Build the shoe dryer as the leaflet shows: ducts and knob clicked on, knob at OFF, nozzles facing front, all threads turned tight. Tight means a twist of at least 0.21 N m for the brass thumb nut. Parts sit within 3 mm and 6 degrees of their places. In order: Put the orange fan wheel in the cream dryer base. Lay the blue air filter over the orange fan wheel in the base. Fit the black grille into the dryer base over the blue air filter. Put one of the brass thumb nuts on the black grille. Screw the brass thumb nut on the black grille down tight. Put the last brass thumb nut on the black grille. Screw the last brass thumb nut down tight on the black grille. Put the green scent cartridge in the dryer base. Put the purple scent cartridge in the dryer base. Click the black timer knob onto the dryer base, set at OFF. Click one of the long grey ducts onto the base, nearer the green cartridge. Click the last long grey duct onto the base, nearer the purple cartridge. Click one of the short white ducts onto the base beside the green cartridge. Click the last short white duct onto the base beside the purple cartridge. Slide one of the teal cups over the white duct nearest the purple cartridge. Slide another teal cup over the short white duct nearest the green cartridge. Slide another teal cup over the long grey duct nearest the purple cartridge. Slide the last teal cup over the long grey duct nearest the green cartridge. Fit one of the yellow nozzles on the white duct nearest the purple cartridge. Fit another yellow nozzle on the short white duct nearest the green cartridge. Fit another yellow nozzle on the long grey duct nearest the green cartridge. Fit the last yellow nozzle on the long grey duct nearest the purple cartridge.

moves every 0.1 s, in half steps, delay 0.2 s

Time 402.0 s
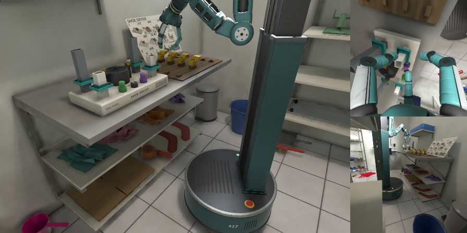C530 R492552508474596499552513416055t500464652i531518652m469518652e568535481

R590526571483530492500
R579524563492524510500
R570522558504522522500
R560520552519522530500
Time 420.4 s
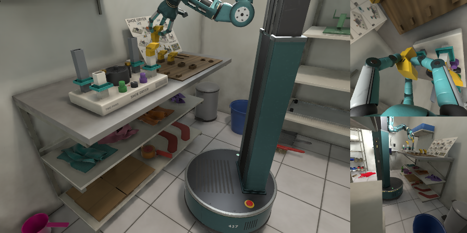C530 R478539524451583529484524404030t500472653i512507648m475514653e564518482

R429490383
R431490382
R434490379i499499499m515490493
R436490379i499499499m515490493
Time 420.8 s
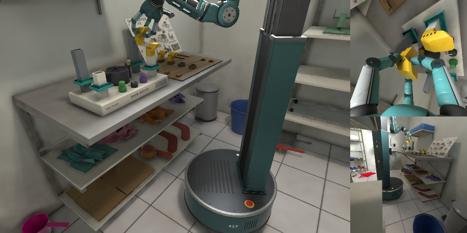C530 R463537500451582529484524404030t500472653i512507648m475514653e548518480

R440488377i499499499m515490493
R444488378498496499500i499499499m515490493
R448488375i499499499m515490493
R450492377i499499499m514490493
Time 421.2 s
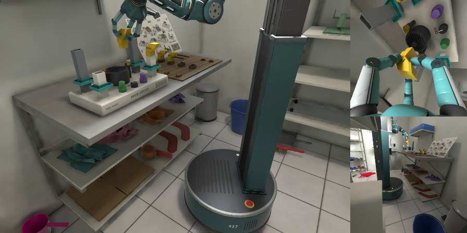C530 R449535474451582529484524404030t500472653i512507648m475514653e530513469

R452510385m514490493
R458534398i499499500m514490494
R473554433i499499500m514490494
R487562468498498501500i499499500m514489494
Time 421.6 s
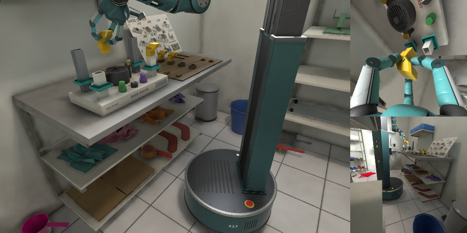C530 R438534448451583528485523404030t500472653i512507647m475514653e516502453

R498544492i499498499m514489493
R500516500i499498499m514489493
Ri499498499m514489493
Rm514489494
